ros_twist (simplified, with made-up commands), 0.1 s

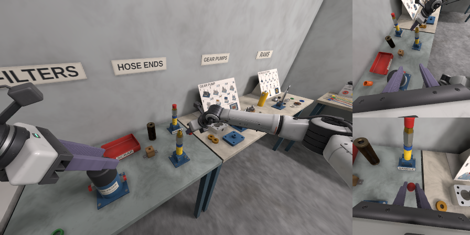R 670 -244 878, 60 13 -79, 22 -98 0, 27. L 408 110 1064, 41 -45 -79, -74 -67 0, 56. Base. Camera 156 -23 1329, 82 -21 -54, -25 -97 0

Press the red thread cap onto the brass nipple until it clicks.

right_twist: {linear: {x: -0.072, y: 0.090, z: 0.185}, angular: {x: 0.01, y: 0.03, z: 0.22}}
right_gripper: {position: 0.000}
left_twist: {linear: {x: 0.000, y: 0.000, z: 0.000}, angular: {x: 0.00, y: 0.00, z: 0.00}}
left_gripper: {position: 0.056}
cmd_vel: {linear: {x: 0.000, y: 0.000}, angular: {z: 0.00}}
